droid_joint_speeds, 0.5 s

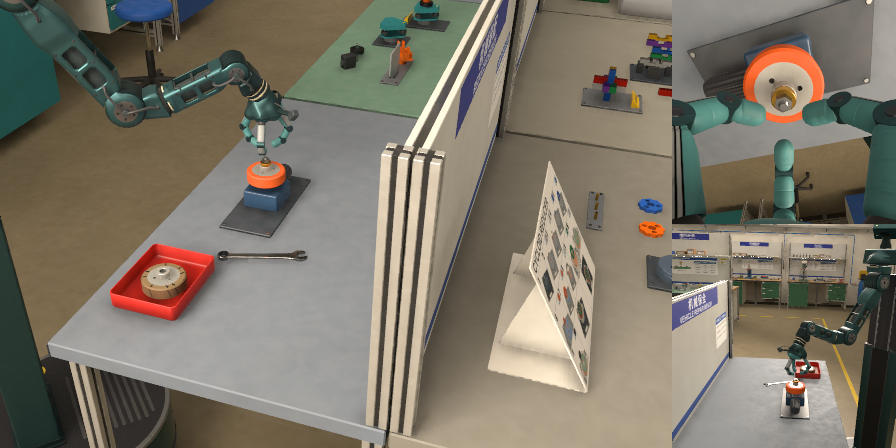R joints 15 27 87 9 -74 167, 574 -115 164, 0 0 -100, -100 2 0, 35, tips 0 -26 136, 23 13 136, -22 13 136. Torso joints 829. Base. Camera -70 -1682 1059, 40 73 -55, 88 -47 2

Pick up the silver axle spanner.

[0.01, -0.17, 0.24, 0.03, 0.17, -0.03, 0.76, 0.000, 0.000, 0.000, 0.000, 0.000, 0.000, 0.000, 0.000, 0.000, 0.000, 0.000, 0.000, 0.000]
